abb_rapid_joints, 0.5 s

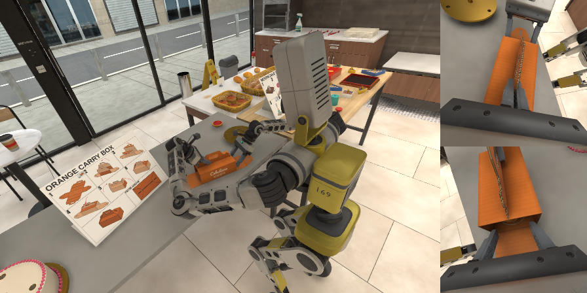R joints 50 38 -62 117 -115 62 -2, 416 -9 29, 23 63 -74, 94 -35 0, 66. L joints 63 38 -53 83 -75 93 -69, 467 123 83, -22 -61 -76, -94 35 0, 3. Torso joints 318. Base. Camera -196 607 781, 60 -53 -60, -71 -70 -10
T_ROB_R: MoveAbsJ [50.4,38.3,-61.5,117.0,-115.1,62.2,-2.4], vmax, fine, tool0;
T_ROB_R: g_MoveTo 66.4;
T_ROB_L: MoveAbsJ [63.2,38.1,-52.8,83.0,-75.1,93.1,-69.3], vmax, fine, tool0;
T_ROB_L: g_MoveTo 2.9;
Set_torso [317.7];
Set_base [0.0,0.0,0.0];

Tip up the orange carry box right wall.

T_ROB_R: MoveAbsJ [63.0,32.4,-66.5,113.4,-109.1,87.0,4.1], vmax, fine, tool0;
T_ROB_R: g_MoveTo 110.0;
T_ROB_L: MoveAbsJ [63.1,38.1,-52.9,83.0,-75.3,93.0,-69.2], vmax, fine, tool0;
T_ROB_L: g_MoveTo 4.2;
Set_base [0.1,0.0,0.0];
